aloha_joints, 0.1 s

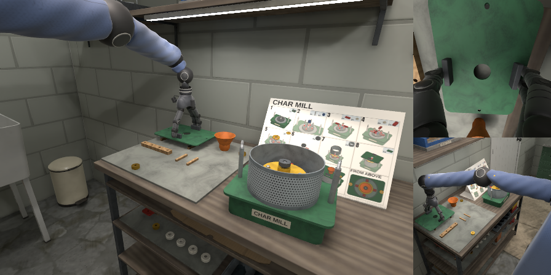R joints 91 -16 -128 27 -70 33 125, 996 147 67, 0 0 -100, 97 24 0, 152, tips 0 -90 176, 15 90 178, -15 89 178. Torso joints 739. Base. Camera 351 -758 433, 61 71 -35, 76 -65 1
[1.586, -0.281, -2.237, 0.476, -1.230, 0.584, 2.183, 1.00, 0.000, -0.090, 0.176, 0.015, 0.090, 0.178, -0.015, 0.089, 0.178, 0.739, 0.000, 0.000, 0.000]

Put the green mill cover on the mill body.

[1.602, -0.254, -2.196, 0.533, -1.235, 0.543, 2.199, 0.94, 0.000, -0.055, 0.184, 0.015, 0.061, 0.185, -0.015, 0.061, 0.185, 0.740, 0.000, 0.000, 0.000]
